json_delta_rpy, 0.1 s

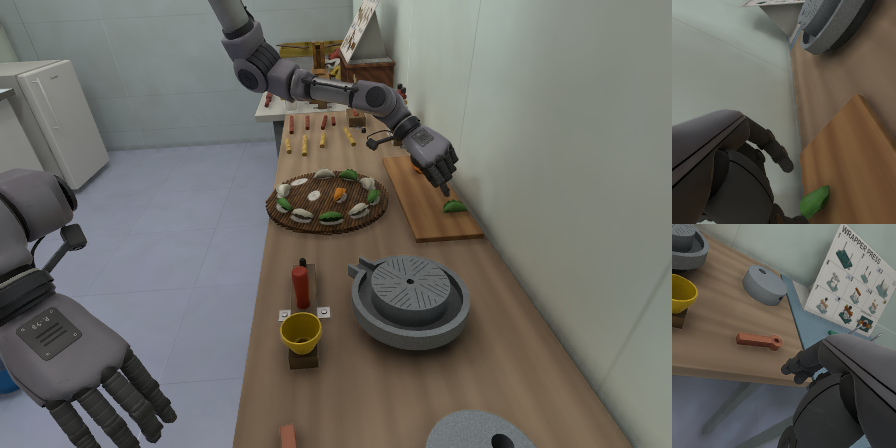R 342 -291 108, 0 0 -100, 100 0 0, 96, tips 15 -12 123, 26 105 124, 5 106 125, -16 106 122, -40 102 103. L 510 396 78, 46 22 -86, -70 69 -19, 26, tips 15 -18 124, 23 -75 125, 5 -43 74, -11 -40 66, -27 -37 59. Base. Camera 677 -385 483, -42 73 -54, 88 47 -4

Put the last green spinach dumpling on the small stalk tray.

{"left": {"position": {"x": 7.6, "y": 3.2, "z": -3.6}, "rotation": {"roll": 0.2, "pitch": -0.7, "yaw": 1.2}}}
